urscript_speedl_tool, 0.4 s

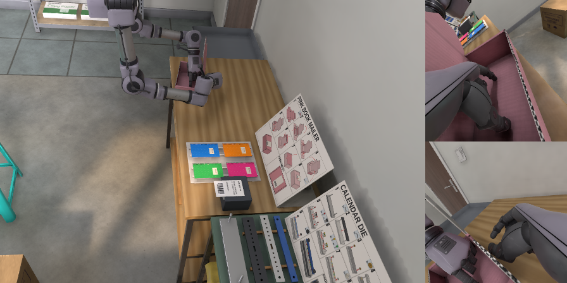R 137 1113 1458, -31 57 76, 93 0 37, 1, tips 16 35 123, 21 58 123, 5 44 73, -11 40 65, -27 38 58. L 50 1224 1556, -1 100 3, -22 -3 97, 56, tips 15 -3 124, 26 -105 123, 5 -43 74, -11 -40 66, -27 -38 60. Base. Camera 2039, 10 73 67, 99 -14 0

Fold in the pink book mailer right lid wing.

speedl(in_tool([0.000, -0.013, 0.000, 0.00, 0.00, 0.00]), a=5) # right
rq_move(252) # right
set_thumb([-0.003, -0.028, 0.013]) # right
set_index([0.003, 0.026, 0.016]) # right
set_middle([0.000, 0.000, 0.007]) # right
set_ring([0.000, -0.001, 0.007]) # right
set_little([-0.001, -0.003, 0.007]) # right
speedl(in_tool([0.000, 0.000, 0.000, 0.00, 0.00, 0.00]), a=5) # left
rq_move(150) # left
set_thumb([0.000, -0.005, 0.000]) # left
set_index([-0.003, 0.035, 0.000]) # left
set_middle([0.000, 0.000, 0.000]) # left
set_ring([0.000, 0.000, 0.000]) # left
set_little([0.000, 0.000, 0.000]) # left
set_base([0.000, 0.000, 0.000])
